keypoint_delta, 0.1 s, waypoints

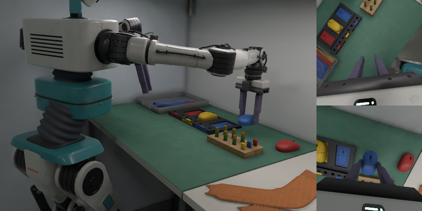R 379 402 1250, 0 100 0, 60 0 -80, 57. L -39 298 1289, 25 97 -7, -25 -1 -97, 39. Base. Camera 474, 1 27 96, 100 -2 0

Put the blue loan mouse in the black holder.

R483499526500500496498500506 L500500500 B500500500
